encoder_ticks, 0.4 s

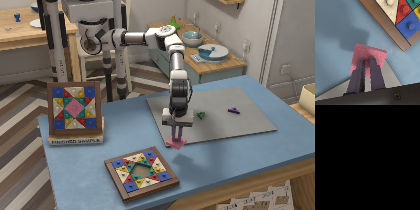R joints -53 101 100 78 77 84 6, 821 155 84, -1 1 -100, -48 -88 0, 11. Torso joints 678. Base. Camera 1786 -343 936, -77 33 -54, 39 92 1
1444,3202,3184,2936,2922,3000,2112,11,678,0,0,2048

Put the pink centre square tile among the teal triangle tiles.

1596,3200,3196,2878,2912,2998,1889,0,678,0,0,2048
